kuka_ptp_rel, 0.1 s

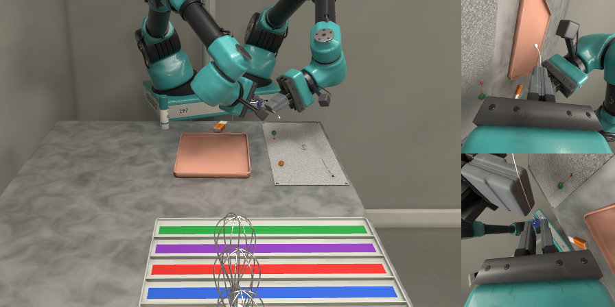R joints -1 52 69 36 90 -26, 650 -124 105, -44 77 -46, 13 -45 -88, 13. L joints -16 55 71 55 51 -22, 713 -99 110, 6 -89 -45, -6 -46 89, 0. Camera 1882 -697 559, -84 35 -41, 38 93 1

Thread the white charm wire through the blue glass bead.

R: GRIP(0.4)
L: PTP_REL {A1 -0.02, A2 -0.25, A3 0.62, A4 0.26, A5 -0.22, A6 -0.39}
